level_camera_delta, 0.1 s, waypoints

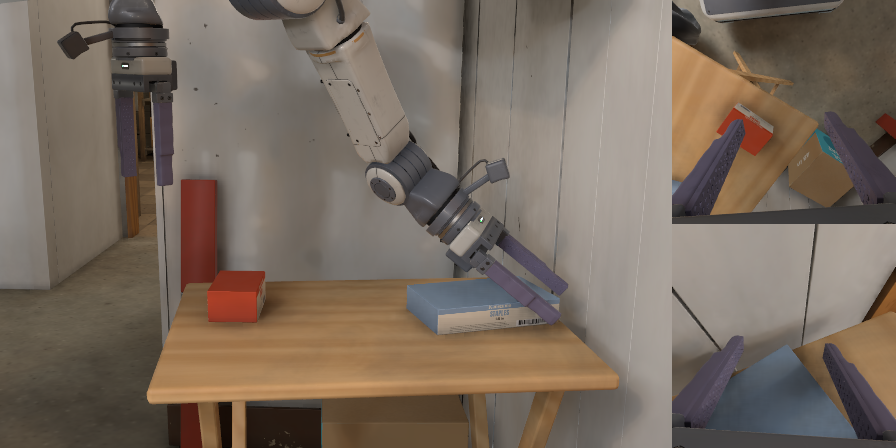R 265 292 896, 77 60 -23, -36 11 -93, 80. L -234 145 943, 0 100 0, -67 0 74, 80. Camera 962, 0 22 98, 100 0 0

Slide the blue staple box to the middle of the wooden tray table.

R492504502500505506500 L500501500
